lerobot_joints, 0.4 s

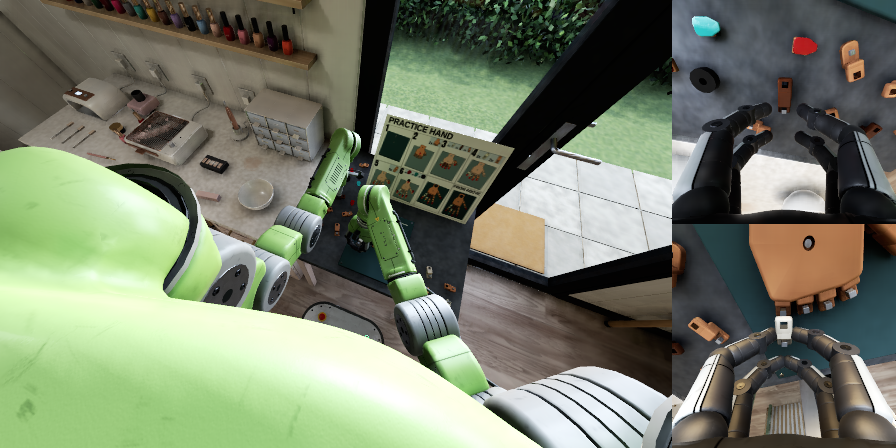R joints -36 -13 64 43 145 120 -77, 392 64 44, -12 5 -99, -30 -95 -1, 12, tips 19 -13 146, 18 14 145, -18 5 145, -18 -5 145. L joints -1 14 33 50 131 121 151, 568 227 50, -3 13 -99, -97 -23 0, 27, tips 18 21 147, 18 -22 147, -18 -21 147, -18 21 147. Torso joints 729. Base. Camera 91 25 795, 41 17 -90, 38 -93 0
{"right_j1.pos": -36.2, "right_j2.pos": -12.9, "right_j3.pos": 63.6, "right_j4.pos": 42.8, "right_j5.pos": 145.2, "right_j6.pos": 120.4, "right_j7.pos": -76.8, "right_grip.pos": 9, "right_thumb_x.pos": 18.5, "right_thumb_y.pos": -13.2, "right_thumb_z.pos": 145.8, "right_index_x.pos": 18.4, "right_index_y.pos": 14.4, "right_index_z.pos": 145.5, "right_middle_x.pos": -18.4, "right_middle_y.pos": 4.9, "right_middle_z.pos": 145.3, "right_ring_x.pos": -18.4, "right_ring_y.pos": -4.9, "right_ring_z.pos": 145.4, "left_j1.pos": -0.5, "left_j2.pos": 13.7, "left_j3.pos": 33.0, "left_j4.pos": 49.6, "left_j5.pos": 130.5, "left_j6.pos": 121.3, "left_j7.pos": 151.1, "left_grip.pos": 21, "left_thumb_x.pos": 18.5, "left_thumb_y.pos": 21.0, "left_thumb_z.pos": 147.0, "left_index_x.pos": 18.4, "left_index_y.pos": -21.5, "left_index_z.pos": 147.0, "left_middle_x.pos": -18.4, "left_middle_y.pos": -21.2, "left_middle_z.pos": 146.7, "left_ring_x.pos": -18.4, "left_ring_y.pos": 21.3, "left_ring_z.pos": 146.6, "t1.pos": 728.7, "forward.pos": 0.0, "left.pos": 0.0, "turn_left.pos": 0.0}

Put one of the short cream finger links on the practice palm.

{"right_j1.pos": -35.4, "right_j2.pos": -11.3, "right_j3.pos": 62.1, "right_j4.pos": 41.6, "right_j5.pos": 146.1, "right_j6.pos": 119.7, "right_j7.pos": -77.2, "right_grip.pos": 0, "right_thumb_x.pos": 18.5, "right_thumb_y.pos": 8.3, "right_thumb_z.pos": 134.4, "right_index_x.pos": 18.4, "right_index_y.pos": -16.0, "right_index_z.pos": 129.0, "right_middle_x.pos": -18.4, "right_middle_y.pos": -23.5, "right_middle_z.pos": 127.6, "right_ring_x.pos": -18.4, "right_ring_y.pos": 23.8, "right_ring_z.pos": 126.6, "left_j1.pos": -0.5, "left_j2.pos": 13.8, "left_j3.pos": 33.0, "left_j4.pos": 49.6, "left_j5.pos": 130.6, "left_j6.pos": 121.3, "left_j7.pos": 151.1, "left_grip.pos": 21, "left_thumb_x.pos": 18.5, "left_thumb_y.pos": 21.1, "left_thumb_z.pos": 147.0, "left_index_x.pos": 18.4, "left_index_y.pos": -21.6, "left_index_z.pos": 147.0, "left_middle_x.pos": -18.4, "left_middle_y.pos": -21.0, "left_middle_z.pos": 146.6, "left_ring_x.pos": -18.4, "left_ring_y.pos": 21.3, "left_ring_z.pos": 146.5, "t1.pos": 728.7, "forward.pos": 0.0, "left.pos": 0.0, "turn_left.pos": 0.0}
